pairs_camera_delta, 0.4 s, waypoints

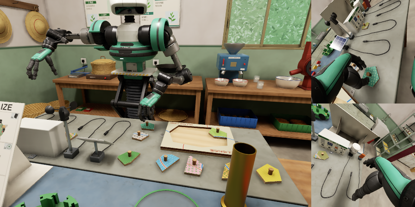R -578 -149 933, 1 94 34, -46 31 -83, 96, tips 15 -12 123, 21 106 124, 4 106 125, -13 107 122, -28 104 102. L -45 73 921, 1 94 35, 82 -20 53, 31, tips 15 -24 124, 23 -70 126, 7 -70 125, -10 -40 66, -21 -39 59. Base. Camera 445, -1 -94 -35

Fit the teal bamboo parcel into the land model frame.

R: position x=+0 y=+0 z=+0 | L: position x=+2 y=+22 z=+8 rotation rx=+0.5 ry=-0.1 rz=+0.3 grip=-16 thumb thumb_x=+0 thumb_y=-8 thumb_z=+0 index index_x=+0 index_y=+10 index_z=+0 middle middle_x=+0 middle_y=+8 middle_z=+0 ring ring_x=+0 ring_y=+0 ring_z=+0 little little_x=+0 little_y=+0 little_z=+0
